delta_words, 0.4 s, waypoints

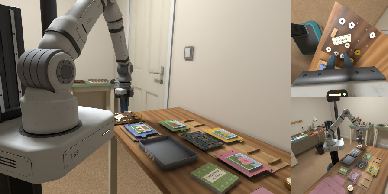R -103 293 986, 0 100 0, 48 0 87, 26. Base. Camera 363, 1 22 98, 100 -4 0

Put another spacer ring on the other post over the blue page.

R left 79 down 16 away 64 ccw 25 B500500500
